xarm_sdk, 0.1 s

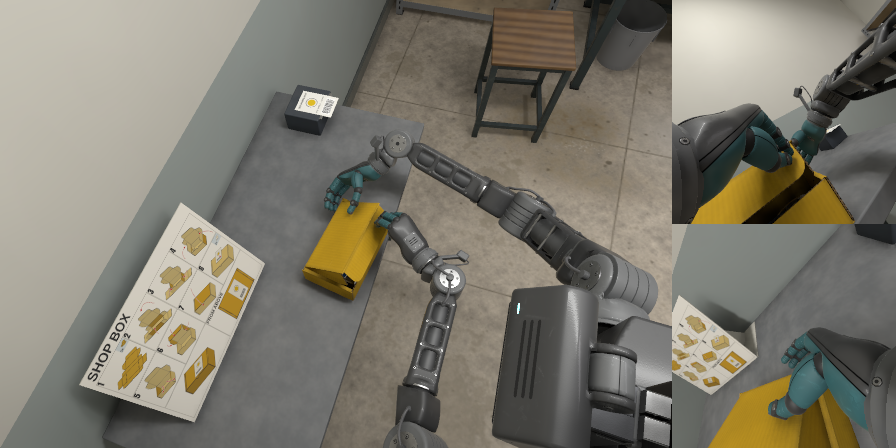R 607 -394 899, 6 97 -25, 85 -18 -50, 63, tips 13 8 124, 21 86 125, 4 86 125, -13 86 121. L 472 -378 933, 67 -43 -61, -51 33 -79, 0, tips 15 -42 124, 22 -52 126, 4 -50 125, -12 -51 122. Base. Camera 338 133 1973, 22 -40 -89, -94 -34 -8
right.set_servo_cartesian([606.8, -393.8, 899.5, -116.1, -56.1, 18.5])
right.set_gripper_position(557)
right.move_thumb(12.5, 8.0, 124.4)
right.move_index(20.7, 85.9, 125.4)
right.move_middle(4.4, 85.8, 125.2)
right.move_ring(-12.8, 86.0, 121.5)
left.set_servo_cartesian([472.0, -377.5, 932.9, -127.5, -0.2, -122.6])
left.set_gripper_position(0)
left.move_thumb(14.7, -41.9, 124.1)
left.move_index(21.6, -51.6, 126.0)
left.move_middle(3.7, -49.6, 124.8)
left.move_ring(-12.5, -50.7, 121.6)
base.move(0.0, 0.0, 0.0)

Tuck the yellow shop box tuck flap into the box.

right.set_servo_cartesian([604.0, -393.1, 899.3, -119.8, -59.1, 21.6])
right.set_gripper_position(558)
right.move_thumb(14.7, 8.0, 124.4)
right.move_index(20.5, 86.0, 125.4)
right.move_middle(4.4, 85.6, 125.1)
right.move_ring(-12.8, 86.6, 121.5)
left.set_servo_cartesian([478.0, -378.2, 915.9, -127.7, -0.4, -122.6])
left.move_thumb(15.8, -45.5, 123.0)
left.move_index(21.2, -48.7, 125.0)
left.move_middle(3.9, -48.8, 124.1)
left.move_ring(-12.5, -50.7, 121.9)
base.move(-0.1, 0.0, 0.0)
